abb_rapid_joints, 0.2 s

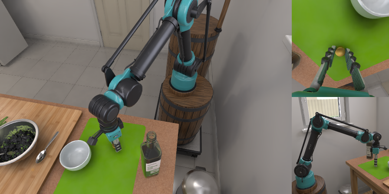R joints 24 26 113 0 90 -160, 811 -313 25, 0 0 -100, -70 -71 0, 31. Camera 1104 -114 710, -64 -14 -75, -20 98 -1
MoveAbsJ [24.4,26.3,113.5,0.0,89.9,-160.0], vmax, fine, tool0;
g_MoveTo 30.8;

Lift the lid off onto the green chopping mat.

MoveAbsJ [24.4,26.3,113.4,0.1,90.0,-159.9], vmax, fine, tool0;
g_MoveTo 46.0;
